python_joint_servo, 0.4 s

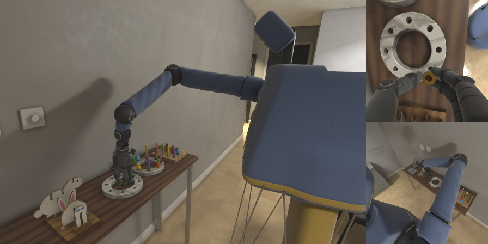R joints 100 -2 -115 88 -67 4 15, 747 195 87, 12 -3 -99, -96 25 -12, 16, tips 0 -20 176, 15 18 178, -15 18 177. Torso joints 747. Base. Camera 139 944 659, 34 -90 -26, -93 -36 3
arm.servo_j([1.741, -0.039, -1.999, 1.533, -1.178, 0.063, 0.256])
arm.gripper.move(0.016)
arm.move_thumb(0.000, -0.020, 0.176)
arm.move_index(0.015, 0.018, 0.178)
arm.move_middle(-0.015, 0.018, 0.177)
torso.move(0.747)
base.move(0.000, 0.000, 0.000)

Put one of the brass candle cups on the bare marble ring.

arm.servo_j([1.730, -0.057, -2.025, 1.559, -1.170, -0.036, 0.300])
arm.gripper.move(0.001)
arm.move_thumb(0.000, -0.017, 0.175)
arm.move_index(0.015, 0.015, 0.177)
arm.move_middle(-0.015, 0.015, 0.176)
